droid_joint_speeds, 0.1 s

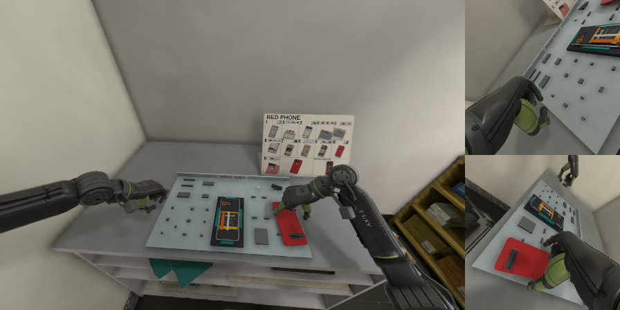R joints 31 32 -17 104 -106 99 132, 429 -177 53, 0 -2 -100, 9 100 -2, 60, tips 15 -5 124, 15 98 125, 6 44 75, -10 40 66, -21 39 60. L joints 107 81 -123 122 69 -40 24, 421 299 71, 0 0 -100, -90 43 -1, 5, tips 17 -32 107, 18 -61 108, 6 -43 75, -10 -40 67, -21 -39 60. Torso joints 376. Base. Camera 108 7 559, 79 6 -61, 7 -100 0

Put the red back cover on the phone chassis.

[0.18, 0.05, -0.22, -0.30, 0.29, 0.06, -0.52, 0.37, 0.000, 0.000, 0.000, 0.000, 0.000, 0.000, 0.000, 0.000, 0.000, 0.000, 0.000, 0.000, 0.000, 0.000, 0.000, -0.01, 0.00, -0.01, 0.00, -0.03, 0.02, 0.01, 0.94, 0.000, 0.000, 0.000, 0.000, 0.000, 0.000, 0.000, 0.000, 0.000, 0.000, 0.000, 0.000, 0.000, 0.000, 0.000, 0.007, 0.000, 0.000, 0.00]
